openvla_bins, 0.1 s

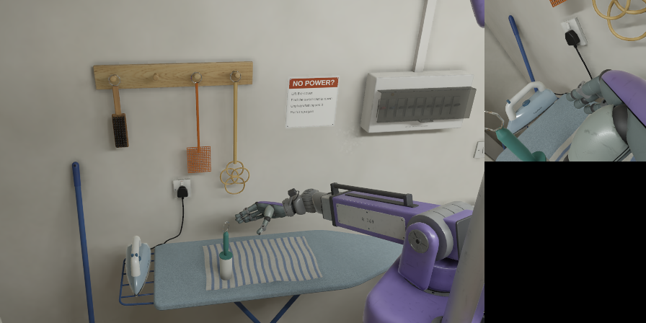R 22 212 1476, -70 62 -35, -65 -33 69, 93, tips 15 -10 122, 21 103 119, 4 105 123, -13 105 119, -28 102 98. Camera 1765, 1 -90 -43

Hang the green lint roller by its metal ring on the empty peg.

124 131 126 125 127 131 241 128 130 128 128 126 129 128 126 128 128 126 128 128 126 130
